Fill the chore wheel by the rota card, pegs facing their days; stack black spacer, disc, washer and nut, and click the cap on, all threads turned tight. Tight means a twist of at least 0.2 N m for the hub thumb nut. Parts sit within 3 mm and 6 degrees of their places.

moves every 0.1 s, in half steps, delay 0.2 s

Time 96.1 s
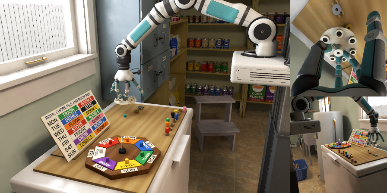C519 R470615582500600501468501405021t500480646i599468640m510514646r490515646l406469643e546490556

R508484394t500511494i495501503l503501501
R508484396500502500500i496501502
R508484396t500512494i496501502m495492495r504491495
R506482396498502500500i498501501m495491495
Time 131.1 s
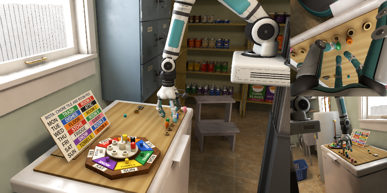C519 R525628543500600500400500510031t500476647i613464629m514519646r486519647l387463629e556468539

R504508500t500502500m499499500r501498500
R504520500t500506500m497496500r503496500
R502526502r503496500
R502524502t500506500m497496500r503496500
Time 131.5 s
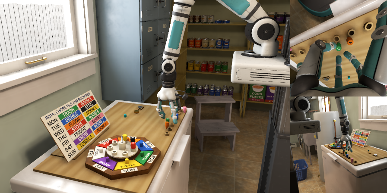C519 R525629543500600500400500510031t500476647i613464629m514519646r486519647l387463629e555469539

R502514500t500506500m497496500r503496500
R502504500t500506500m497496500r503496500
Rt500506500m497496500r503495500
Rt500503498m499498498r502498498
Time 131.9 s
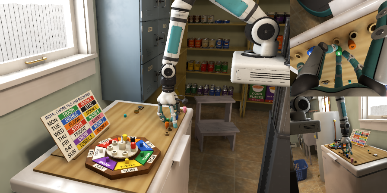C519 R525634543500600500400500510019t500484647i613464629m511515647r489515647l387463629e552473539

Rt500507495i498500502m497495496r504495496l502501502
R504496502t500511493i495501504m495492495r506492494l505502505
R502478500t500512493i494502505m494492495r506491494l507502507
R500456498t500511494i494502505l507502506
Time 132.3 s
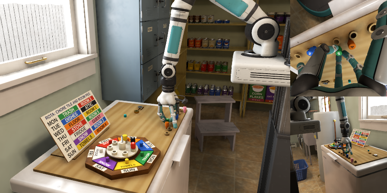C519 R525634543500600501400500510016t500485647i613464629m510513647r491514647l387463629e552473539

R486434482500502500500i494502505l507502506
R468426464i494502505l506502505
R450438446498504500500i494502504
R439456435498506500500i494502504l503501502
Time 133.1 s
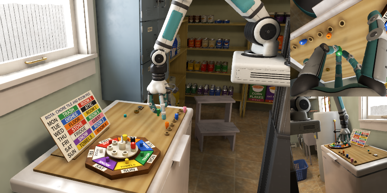C519 R511616528500600501401500515014t500486647i599468640m509513646r491513646l402468641e560464529

R430486424498506502500
R430486424500506500500
R430486424500508500500
R430486424498508502500
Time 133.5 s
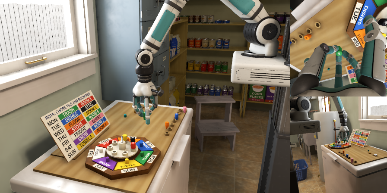C519 R495613511501600500402500520014t500486647i591470644m509513646r491513646l403468642e556469520

R428490423498508502500
R430498424500508502500
R434516428500506502500
R441532435498504502500
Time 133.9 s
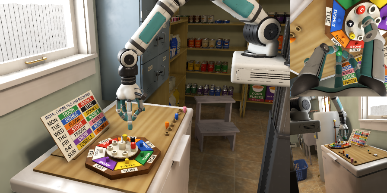C519 R479610494501600500403501526014t500486647i590471645m509513646r491513646l403468642e551478512

R464544460
R486544484
R498526500
hold
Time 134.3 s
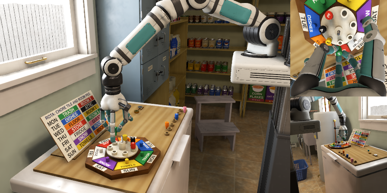C519 R466617480501600500404501530014t500486647i590471645m509513646r491513646l403468642e544493505

hold
R504498500500500500500
hold
hold
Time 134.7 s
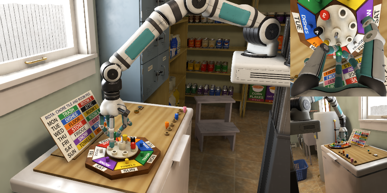C519 R466621480500600500404500529014t500486647i590471645m509513646r491513646l403468642e543496505

R504502502
R504506502
R504510500
R504510500
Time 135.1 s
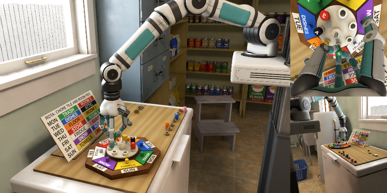C519 R466621480500600500404500530014t500486647i590471645m509513646r491513646l403468642e543496504

R504508500
R504508502
R504508502
R504508502
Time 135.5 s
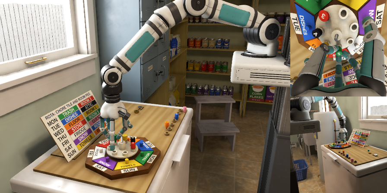C519 R466624480500600500404500530014t500486647i590471645m509513646r491513646l403468642e543498504

hold
hold
hold
Rt500507496i499500500m495495497r504494497l498499499
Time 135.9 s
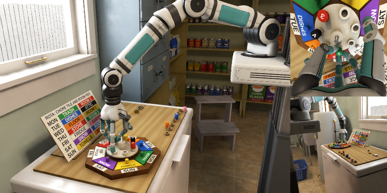C519 R466626480500600500404500530014t500486647i590471645m509513646r491513646l403468642e542499504

Rt500502499i499500500m499498499r501498499l499500500
Rt500499500i501500500m501500500r500501500
Ri501500500m501501500r500501500l501500501
Rt500499500r500501500
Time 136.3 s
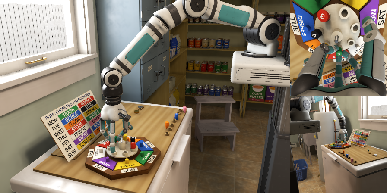C519 R466626480500600500404500530015t500486647i589471645m509513647r491513647l402468641e542499504

Rm500501500r499501500
Rt500496499i501500499m502503499r498503499l498500499
Rt500492500i509497495m504506500r496505500l493498495
Rt500493500i513496492m504505500l492498494
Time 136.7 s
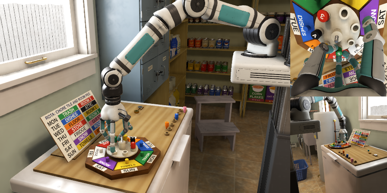C519 R466626480500600500404500530018t500484647i590470645m511515647r490515647l403468642e542499504

Ri515495490l489496491
Ri512496491m501501500r499501500
Ri510497492
R502494502i507498494l495499496
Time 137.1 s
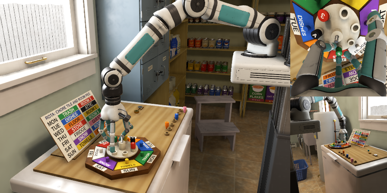C519 R466626480500600500404500530031t500477647i601467638m514519646r487519647l398467639e542499504

R502476502l496499497
R506454505i503499498l496499497
R518434518l496499496
R532428536
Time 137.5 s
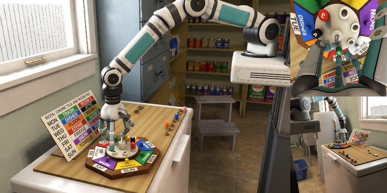C519 R466624480500600500404500530031t500476647i611464630m514520646r486519647l392465633e543498504

R550442558l497499497
R564466576
R571486585
R573498585500498498500
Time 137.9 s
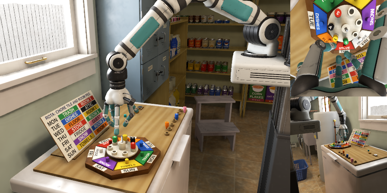C519 R472611487500600500404500530031t500476647i613463629m514520646r486519647l388464630e548483509

R573502585
R573504585502498500500
R573504585
R573504585
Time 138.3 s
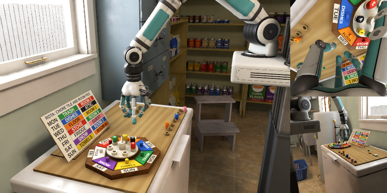C519 R488610505500600499404501529031t500476647i613463629m514520646r486519647l387463629e555471518

R573504585
R573506585500498498500
R571506585
R571504585
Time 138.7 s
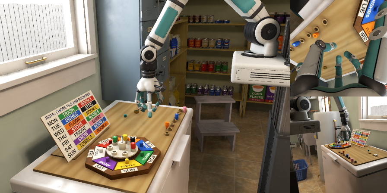C519 R503611524500600500404500528031t500476647i613463629m514520646r486519647l387463629e560463527

R573504585
R573504585502498500500
R573504585
R573504585
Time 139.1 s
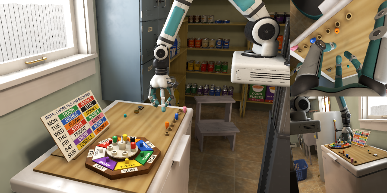C519 R518612542500600500404501527031t500476647i613463629m514520646r486519647l387463629e565459537

R573506585500500500500
R571508585500498500500
R571510585
R571518583
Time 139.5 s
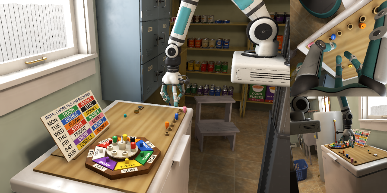C519 R534614560500600500403500526032t500476647i613463629m514520646r486519647l387463629e571457548

R566534578
R557550565
R536554540
R516548518
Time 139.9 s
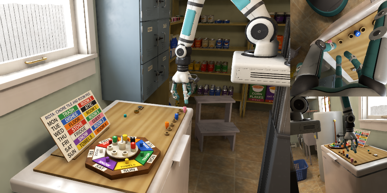C519 R548618578500600499403500525032t500476647i613463629m514520646r486519647l387463629e575459562

R504528504
hold
hold
hold
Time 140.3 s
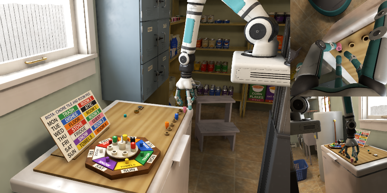C519 R553628584500600499403500525032t500476647i613463629m514520646r486519647l387463629e571466570

hold
hold
R500500500
hold
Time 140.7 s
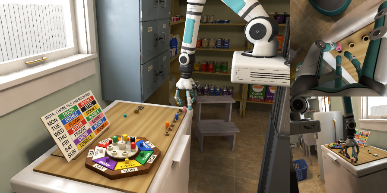C519 R553628584500600500403500525032t500476647i613463629m514520646r486519647l387463629e571466570

hold
R502500500t500501500r500499500
R502510500t500504500m498497500r502496500
R502520500t500506500m497496500r503496500
R502526498t500506500r503496500
R502524498t500506500m497496500r503495500
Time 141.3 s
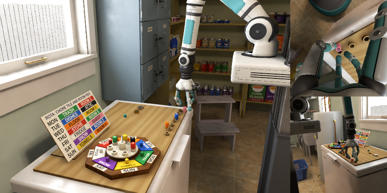C519 R553630584500600500403500525028t500479647i613463629m514519646r487518647l387463629e570467570

R502514498t500506500m497496500r503495500
Rt500506500m497496500r503495500
R502500500t500501499m497496500r501499499
Rt500505497i499500501m498497498r503496497l501500501
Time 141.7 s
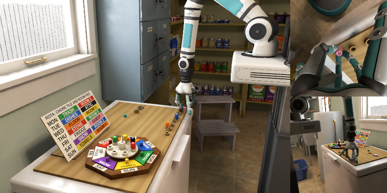C519 R553634583500600500403500525017t500485647i613463629m511514647r490513647l387463629e568471572

R502500500t500509494i496501503m496494495r505493495l506502505
R502496500t500511494i494502505m495494495r506492495
R500476498t500509495i494502505m496495496r505494496l506502505
R497454494500498500500t500508496i494502505m496495497l506502505
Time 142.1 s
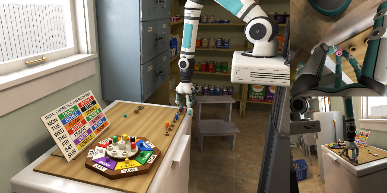C519 R553634583500600500403500525015t500486647i610464631m510513646r490513647l390464631e567471572

R477446469500496500500i494502505l506502505
R454448440500494500500i494502505l506502504
R439460421500490500500i494502504l506502504
R433472414500484500500t500509495i494502504m495494496r505493496l506502504
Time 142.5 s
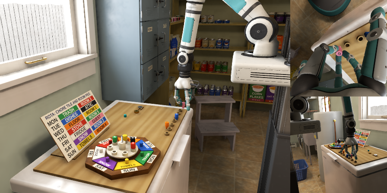C519 R549625579500600500403500523015t500486647i604466637m510514646r491513647l397466637e570465567

R431482414500480500500t500510494r506492495l507502504
R433486414498480500500t500511494i495502503m494492495r506491495l507502504
R434488412498480502500l506502503
R432488412498478502500l506502503
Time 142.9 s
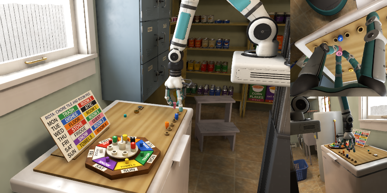C519 R534620560501600501401501511015t500487646i597468641m510514646r491513647l404469642e567461551

R431486414498478500500i497501501
R431486414498478500500
R433488414498478502500i497501501
R433488414500478502500i497501501
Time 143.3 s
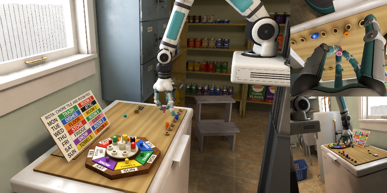C519 R519617541501600501400501495014t500487646i593470644m510514646r491512647l410471645e562462538

R433486414500480502500
R431486414498480502500
R433486416498478500500
R433486416498478500500
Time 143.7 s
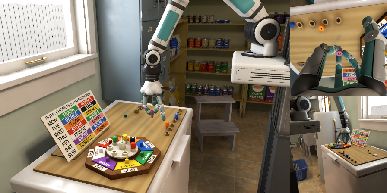C519 R503615522500600501402500479014t500487646i590471645m510514646r491512647l411471645e558465526

R433486414498478502500
R431486414500478502500
R431486414500480500500
R433488414498480500500
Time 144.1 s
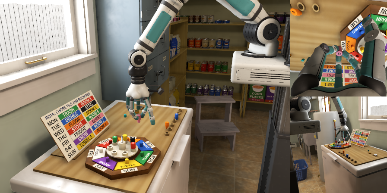C519 R488612503500600500407501463014t500487646i589471645m510514646r491512647l411471645e554471517

R433490414498480502500
R433496414500480502500
R435512416500484502500
R442532425498490502500
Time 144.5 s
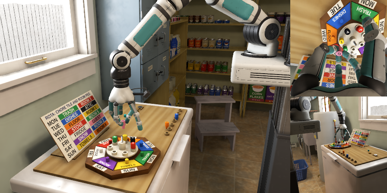C519 R473610483501600500414501449014t500487646i589471645m510514646r491512647l411471645e549482508

R463544454
R486546480500498502500
R498528496
hold
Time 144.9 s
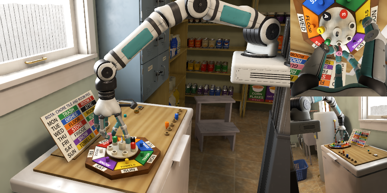C519 R462618470501600500417501444014t500487646i589471645m510514646r491512647l411471645e544499501

hold
hold
R502498502
hold
R504500502
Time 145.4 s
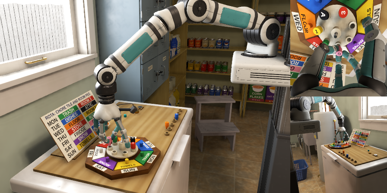C519 R462621470500600500418500443014t500487646i589471645m510514646r491512647l411471645e543503500

R504502504
R503504506
R504506504
R504508502
R504508500t500510495r507491494
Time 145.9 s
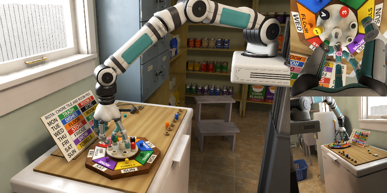C519 R462622470500600500418500443014t500487646i589471645m510514646r491512647l411471645e543503500

R502506500
R502506502
R504508502
R502506502
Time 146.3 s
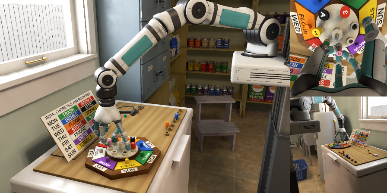C519 R462624470500600500418500443014t500486647i589471645m510513646r491512647l411471645e542504500

R502504500
hold
hold
hold
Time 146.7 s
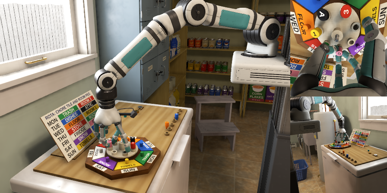C519 R462626470500600500418500443014t500486647i589471645m510513646r491512647l411471645e542506500

Rt500505497m497496497r503496497
Rt500500501m499500500r500499500
Rt500499500m500501500r500501500
Rm500501500r500501500
Rt500499499m501501500r500501500
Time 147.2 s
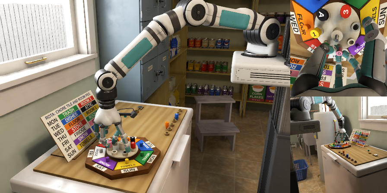C519 R462626470500600500418500443016t500485648i589471645m511514646r490513647l411471645e542506500

Ri502499499m501501500r499501500l498499499
Rt500494500i503499499m503504500r497504500l497499499
Rt500491500i513496493m504506500r496506500l488496493
Rt500493500i516495490r496505500l487496492
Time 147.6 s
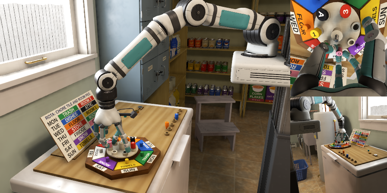C519 R462626470500600500418500443019t500484647i590471644m512515647r490514647l410471645e542506500

Ri515495490m502503500r498503500l487496492
Ri511496491m499500500l488496491
Ri508497494m499499500l490497492
R504486502l493498494
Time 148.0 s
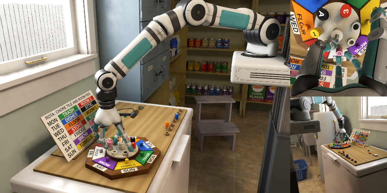C519 R462626470500600500418500443032t500476647i606466635m515520646r486519647l396466637e542506500

R504468502i503499497
R507446507l498499498
R518432518
R534434538500502500500
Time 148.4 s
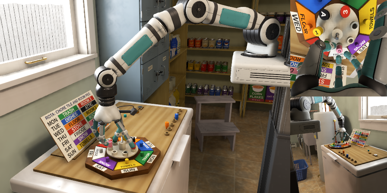C519 R462622471500600500418500443032t500476647i612464630m514519646r486519647l388464630e542504500

R553452562500506500500
R566472576500508498500
R571488581500508498500
R571500581500508500500
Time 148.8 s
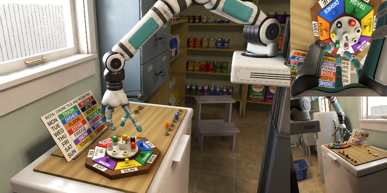C519 R470610481500600500416500446032t500476647i612463629m514519646r486519647l388463629e547487505

R571504581500508500500
R571504581500508498500
R572506579500508498500
R570506578500508500500
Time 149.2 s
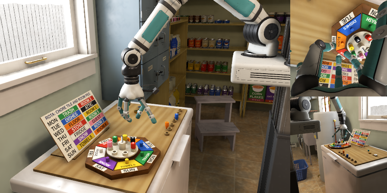C519 R486610498500600500413500451032t500476647i612463629m514519646r486519647l388463629e553474513

R569504580500508500500
R571504581502510500500
R571506581502508498500
R571506581500508498500
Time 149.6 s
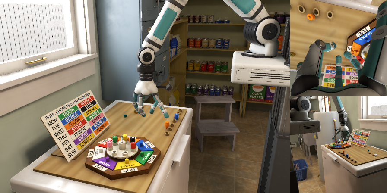C519 R500612515500600499410500457031t500476647i612463629m514519646r486519647l388463629e558466521

R571506581500510500500
R571506581502510500500
R571506581502508500500
R569508580500508500500
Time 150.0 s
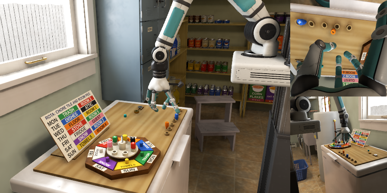C519 R516613532500600500407500463031t500476647i612463629m514519646r486519647l388463629e563461530

R570514578500508498500
R566526574500506498500
R561544567502506500500
R546554552502504500500
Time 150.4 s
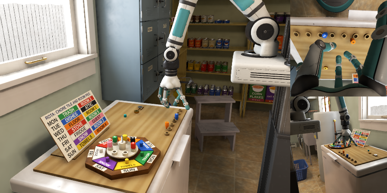C519 R530616549500600500405500468031t500476647i612463629m514519646r486519647l388463629e566459541

R525552527
R509536509
R504516502
hold
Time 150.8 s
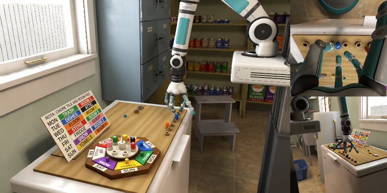C519 R538627558500600500405500470031t500476647i612463629m514519646r486519647l388463629e562465550

hold
hold
R502510500t500504500m498497500r502497500
R502520500t500506500m497496500r503495500
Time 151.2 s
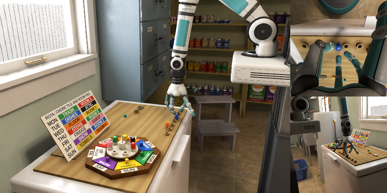C519 R538629559500600500404500470031t500476647i612463629m514519646r486519647l388463629e561467551

R504526500
R504524502t500506500m497496500r504495500
R502514502t500506500m497496500r504495500
Rt500506500m497496500r504495500
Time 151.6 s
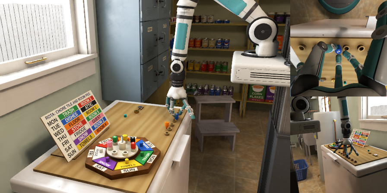C519 R538633558501600500405501470022t500482647i612463629m512516647r489515647l388463629e558470552

Rt500501499m497496500r501499499
Rt500504497i500500501m498497498r503496497
Rt500508495i498501502m496495496r505493495l504502504
R502496500t500511494i494502505m495494495r506492495l506502505
